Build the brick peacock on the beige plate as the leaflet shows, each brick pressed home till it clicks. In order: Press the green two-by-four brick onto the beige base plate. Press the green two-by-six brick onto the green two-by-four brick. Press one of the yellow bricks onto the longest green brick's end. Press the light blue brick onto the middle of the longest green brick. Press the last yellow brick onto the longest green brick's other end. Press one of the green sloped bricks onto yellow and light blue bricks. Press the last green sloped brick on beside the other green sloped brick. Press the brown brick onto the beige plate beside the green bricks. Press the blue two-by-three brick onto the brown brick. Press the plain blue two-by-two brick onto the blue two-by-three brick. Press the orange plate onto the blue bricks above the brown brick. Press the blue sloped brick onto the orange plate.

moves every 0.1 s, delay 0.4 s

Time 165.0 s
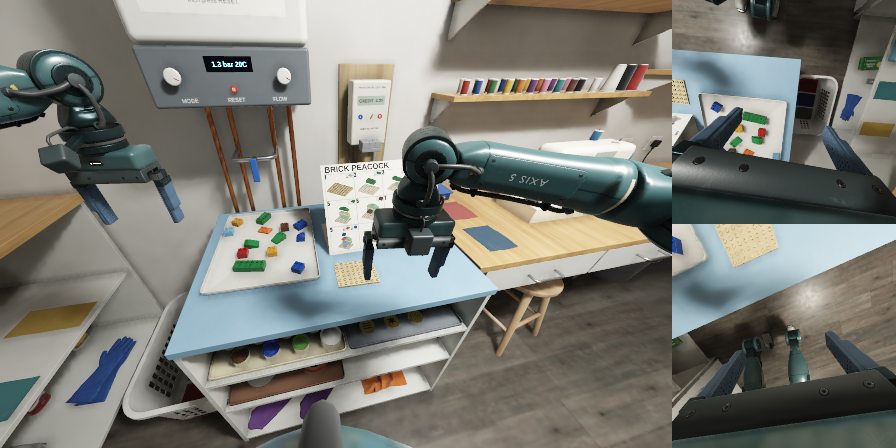C535 R529579321500600500600500504110e600533299 L411560336500600500400500495110e380518269 E497535

hold
B500501497
B501503490
B502507480
B502511469
B503514459
B504517450
B505520442
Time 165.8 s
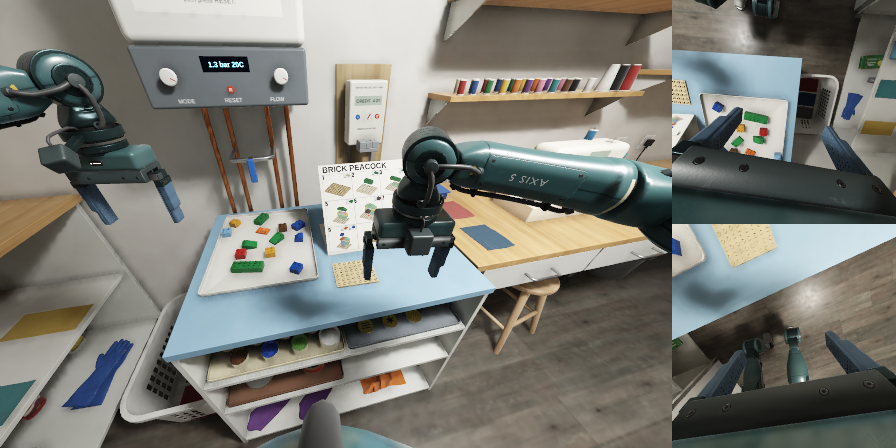C535 R529579321500600500600500504110e600533300 L411560336500600500400500495110e380518269 E497535

B506522436
B507524430
B507525425
B507526420
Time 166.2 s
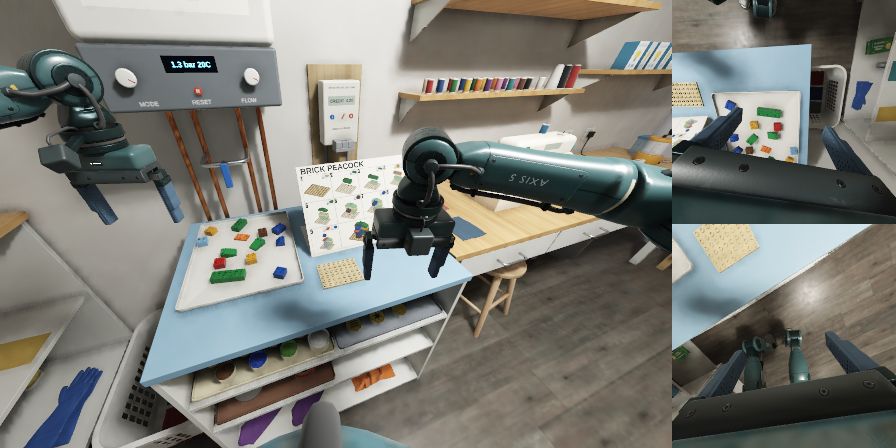C535 R529579321500600500600500504110e600533301 L411560336500600500400500495110e380518267 E497535

B507527419
B508528417
B508528418
B508527420
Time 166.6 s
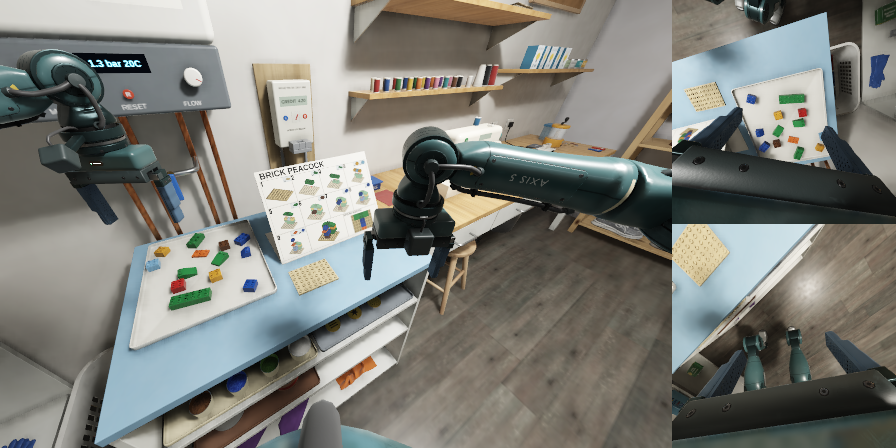C535 R529579321500600500600500504110e599533302 L411560336500600499400500495110e380518266 E497535

B507526423
B506524428
B506522433
B506520439
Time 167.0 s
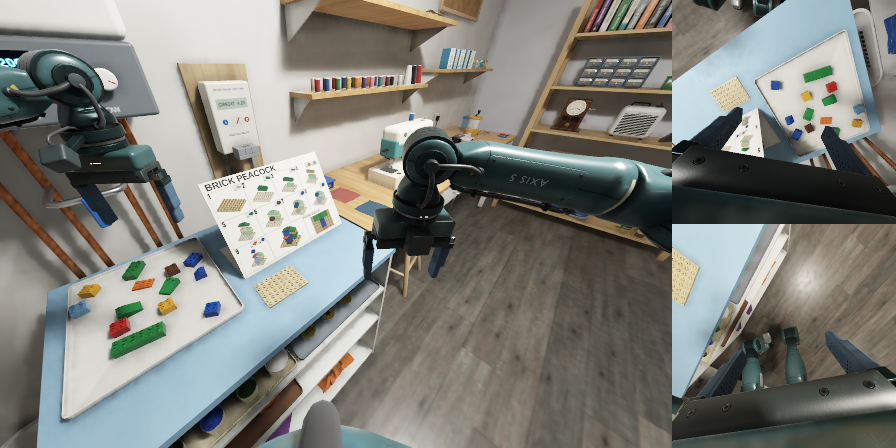C535 R529579321500600500600500504110e600533302 L411560336500600499400500495110e380518266 E497535

B505517448
B503515457
B502512466
B502508475
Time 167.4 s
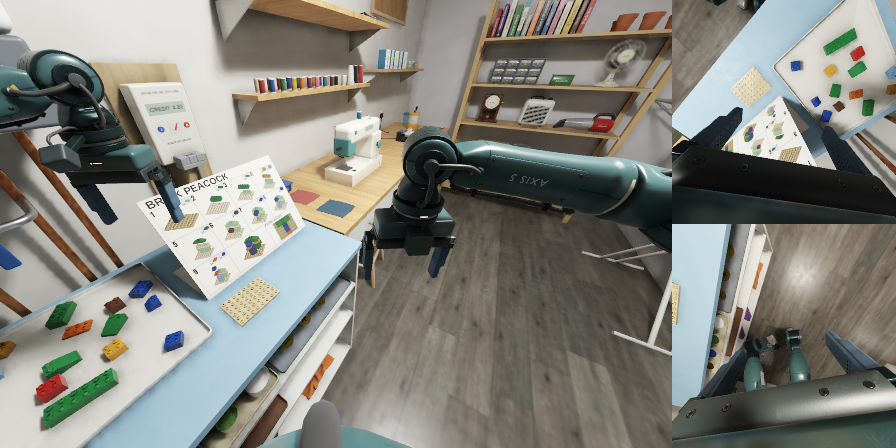C535 R529579321500600500600500504110e600533301 L411560336500600499400500495110e380518267 E497535

B501504486
hold
hold
hold
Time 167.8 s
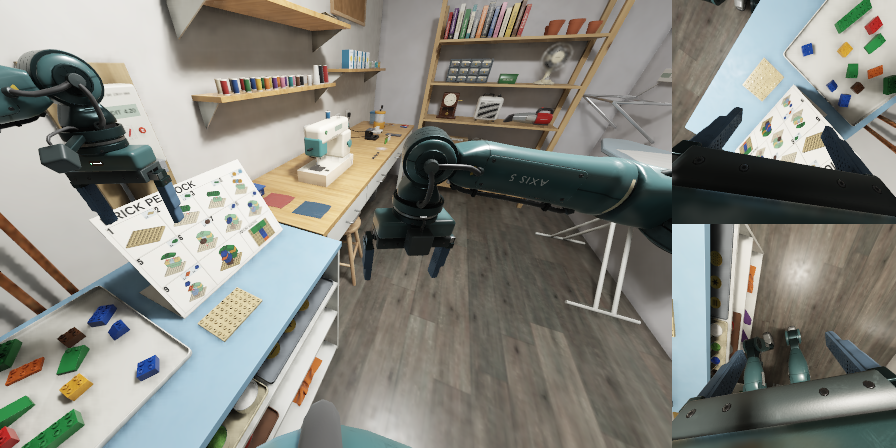C535 R529579321500600500600500504110e600533300 L411560336500600500400500495110e380518268 E497535

hold
hold
E514502
E541506
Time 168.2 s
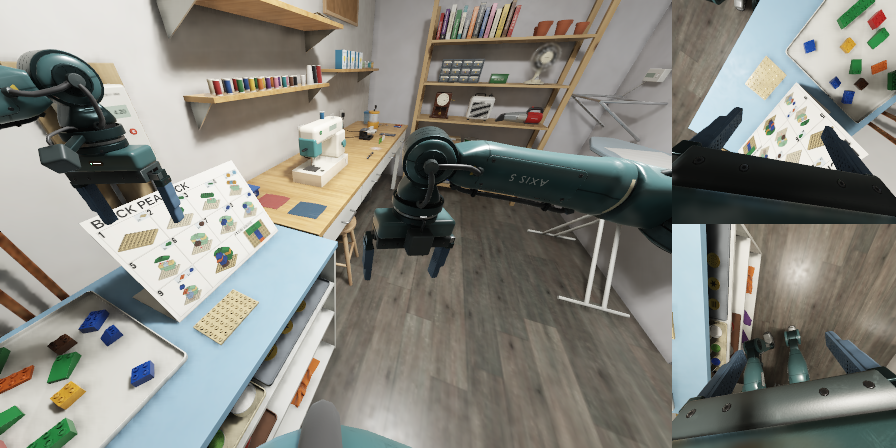C535 R529579321500600500600500504110e600533299 L411560336500600500400500495110e380518270 E497535

E576512
E606516
E624519
E626519
E610517
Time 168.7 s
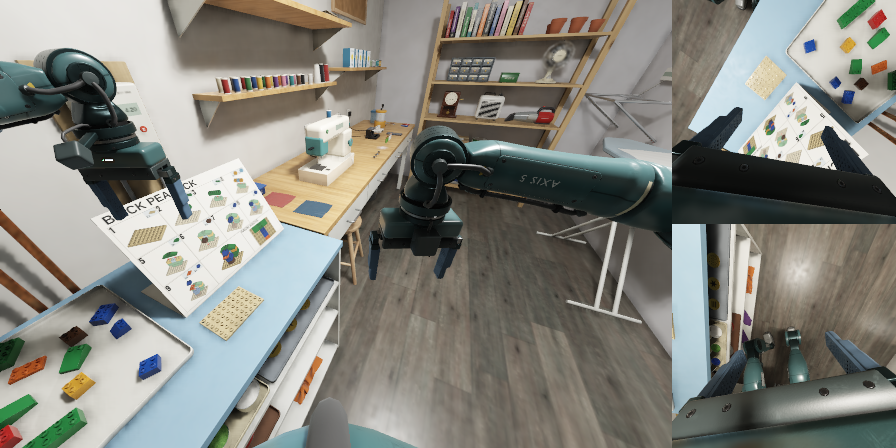C536 R534579320500600500600500499110e604533294 L417560341500600500400500500110e382518276 E500535

E578512
hold
hold
hold
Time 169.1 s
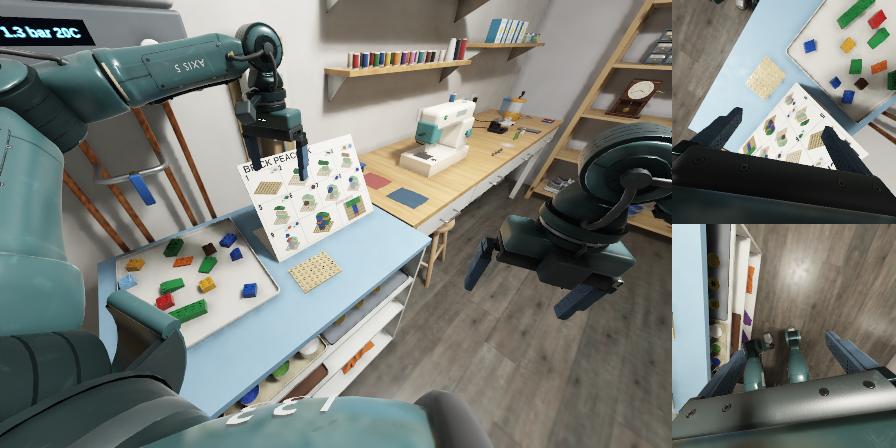C540 R572577294500600500589500453110e622532239 L478558366500600500411500546110e417516325 E527540

hold
hold
hold
hold
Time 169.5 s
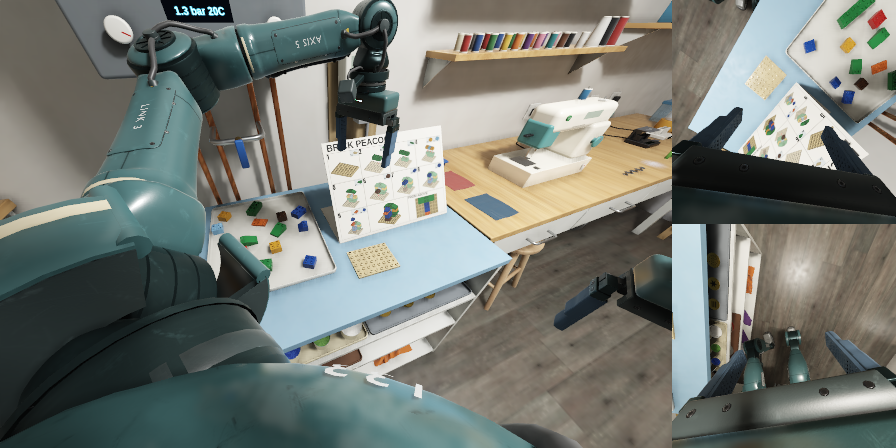C542 R586576273500600500573500432110e621531207 L515557367500600500426500568110e445515343 E543542

L494502502500500500460
L486505505500500500460
L471513508501499499460
L459520508502498499460
L452520507503496497460
L450517505505494495464
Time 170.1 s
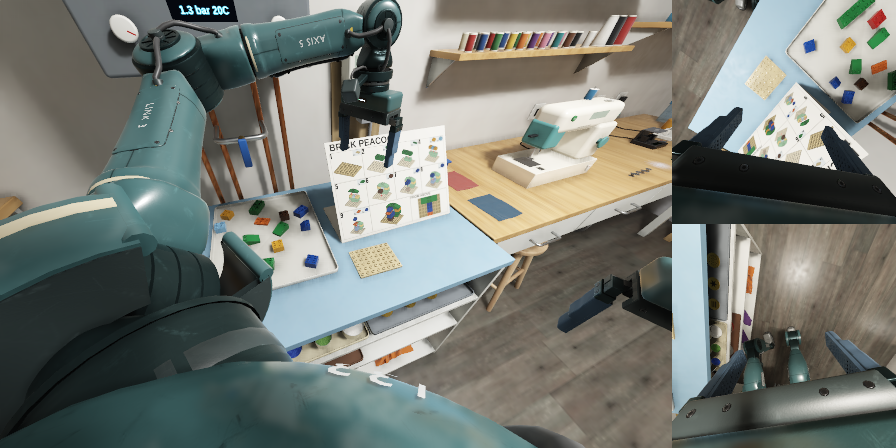C542 R587576273500600500573500431110e621531206 L515557368500600500427500568110e445515344 E543542

L448513503507492494500
L448510501508491494500
L447508501509489494500
L448507501509489495500
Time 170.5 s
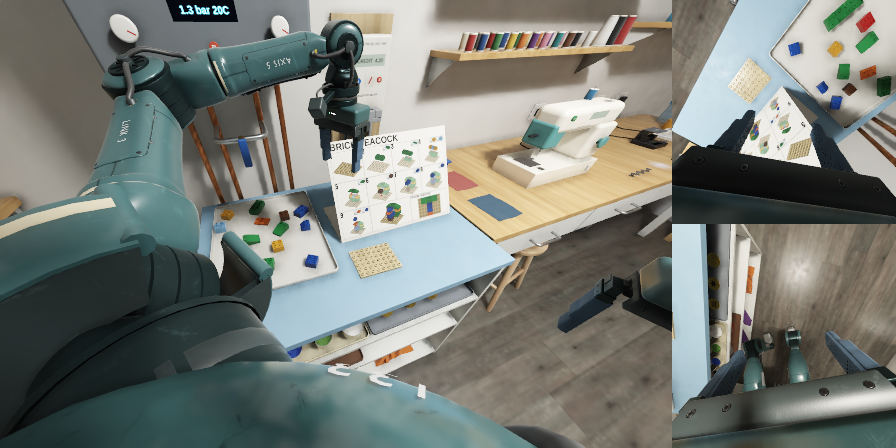C542 R587576273500600500573500431110e621531206 L499564371502600502425500566073e430523341 E543542

L448507502510489495500
L448509503511488494500e473544460
L449511505512488494500e479546458
L450513508512488495500
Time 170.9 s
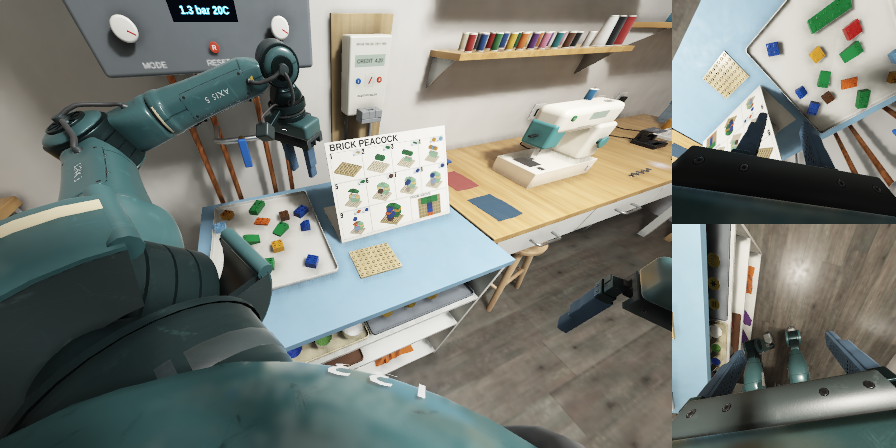C542 R587576273500600500573500431110e621531206 L477569372510598515417500555046e409538329 E543542

L452517511512488496500
L455521515512488497500e492529461
L461526519511489497500e496525467
L466532524510490498500e499521474
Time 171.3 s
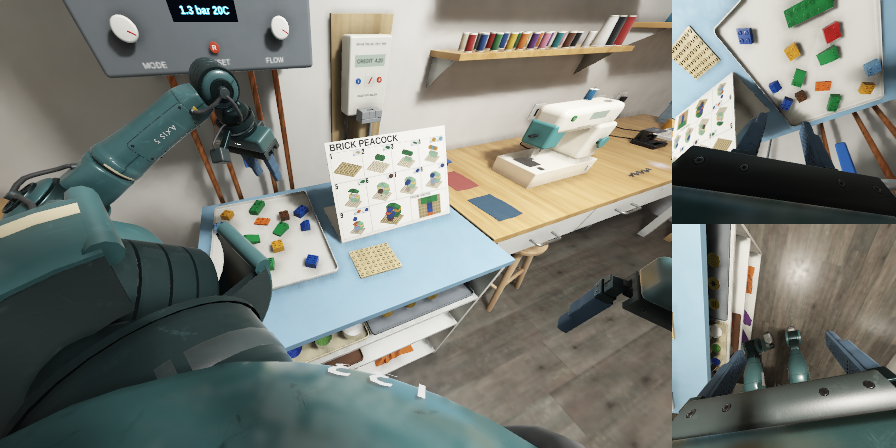C542 R587576273500600500573500431110e621531206 L456573373515593533409500541046e397557313 E543542

L473536527509492499500
L479539530507493499500e497498491
L486541533505495499500e493481502
L492542534503497499500e493471514
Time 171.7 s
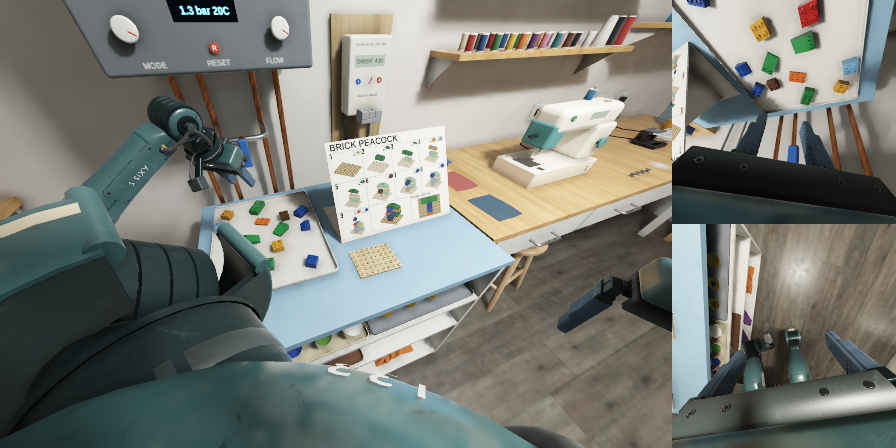C542 R587576273500600500573500431110e621531206 L437581379513585550403500525046e393569296 E543542

L497542533e496466524
L500539530e501466531
L502531525e505472530
L503523518e507479526
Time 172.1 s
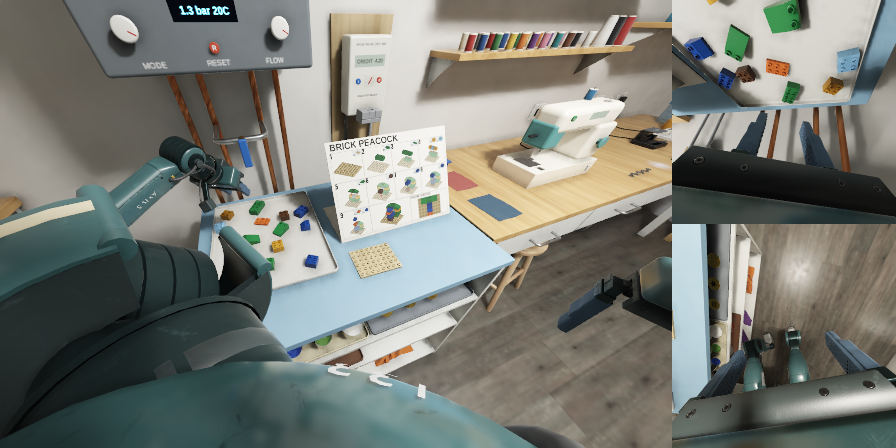C542 R587576273500600501573500431110e621531206 L427598391509580560401500515046e392569292 E543542

L503513511e505484517
L502506504e502492507
L501501501e501497503
hold
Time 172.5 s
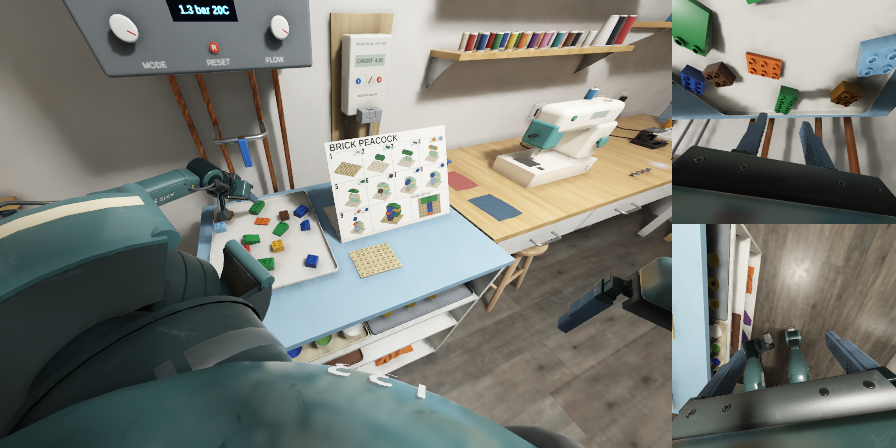C542 R587576273500600500573500431110e621531206 L426614404508579561401500514046e392556303 E543542

hold
hold
L502514511500504500500e507490515
L502526520500506500500e516482532
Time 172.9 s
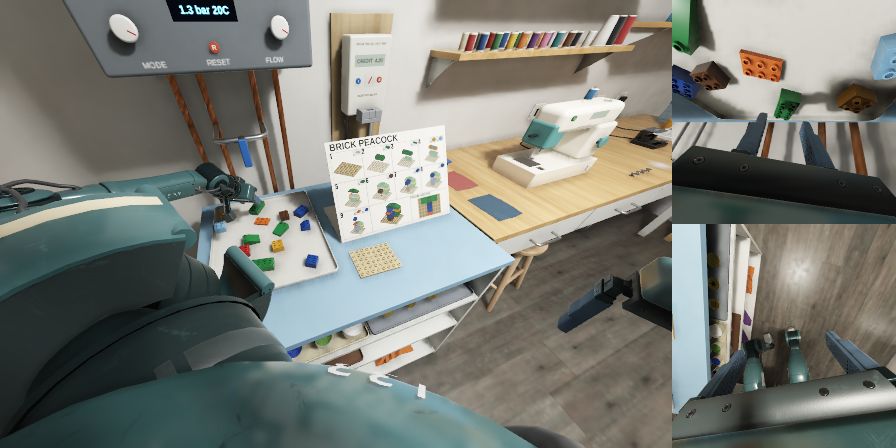C542 R587576273500600500573500431110e621531206 L427617406508579561401500513046e393552307 E543542

L502525519500504500500e517484529
L502515511500502500460e512492519
L501505505501500500460
L500502501500500500460
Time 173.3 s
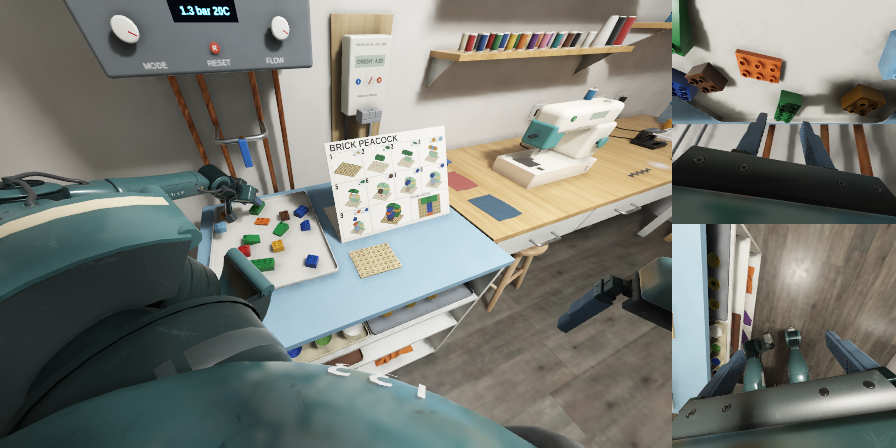C542 R587576273500600501573500431110e621531206 L427621410511579561401500517046e394551310 E543542

L500500500500500500463
hold
L500500500
L500498499
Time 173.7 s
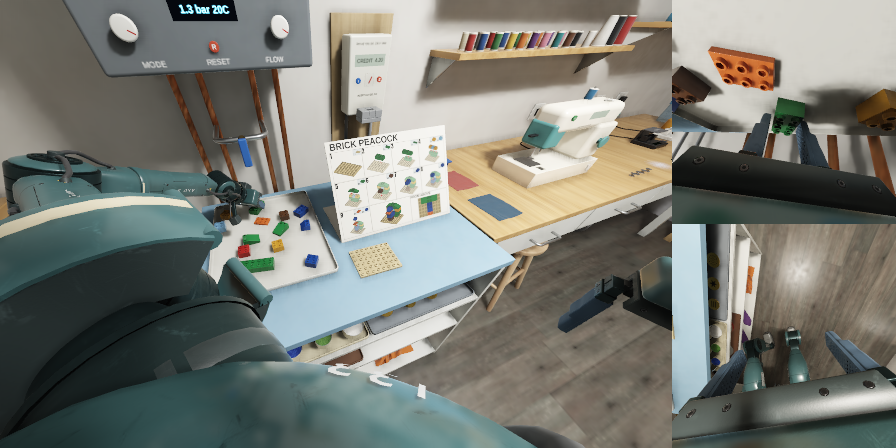C542 R587576273500600500573500431110e621531206 L428626414512579561402500519032e399546319 E543542

L500490495
L502482488e488498483
L511478475500499500500
L521479465499496500500
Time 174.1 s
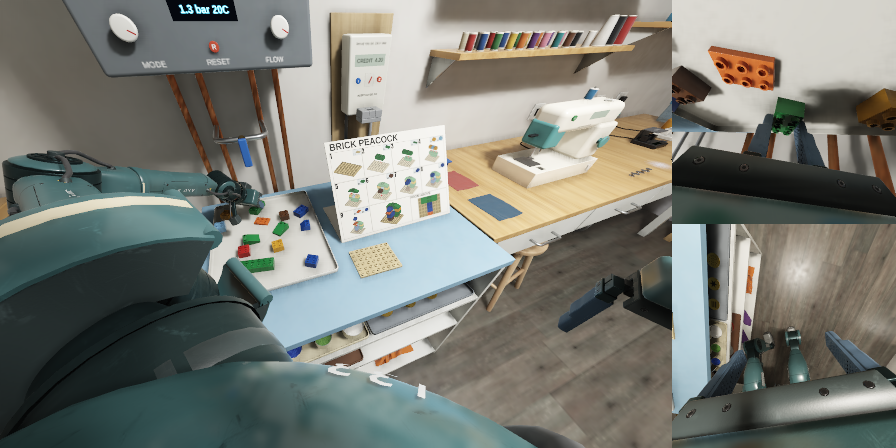C542 R587576273500600500573500431110e621531206 L428626414512579561402500519030e399546319 E543542

L531481462499489500500e490506481
L537484464500482500500e498507495
L542487468500476500500e509504515
L545489471500472500500
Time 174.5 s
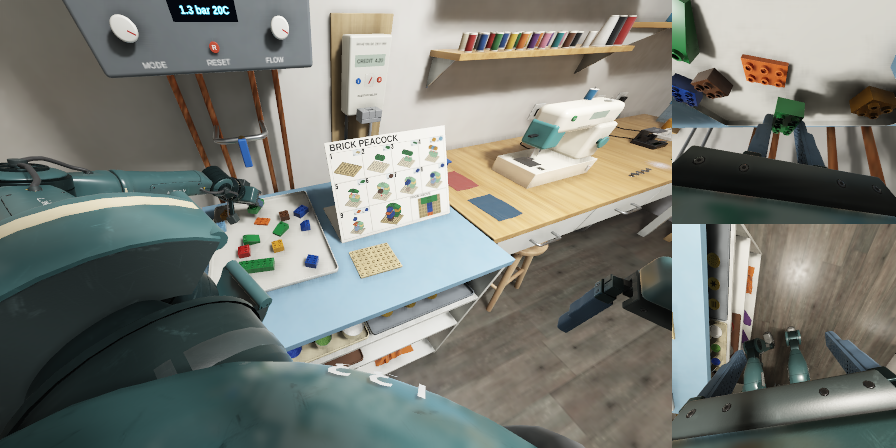C542 R587576273500600500573500431110e621531206 L431619406511579561402500518030e395546313 E543542

L546490473500470500500
L547493474500469500500
L547496476500468500500
L548497477499467500500
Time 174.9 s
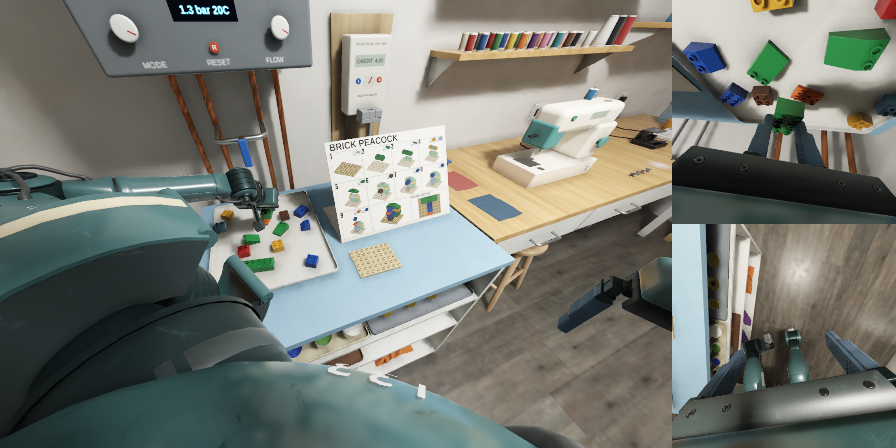C542 R587576273500600500573500431110e621531206 L447612391494579561401500490030e394548310 E543542

L547498479499468499500
L546498481500468499500
L546500482500468500500
L547501483500468500500
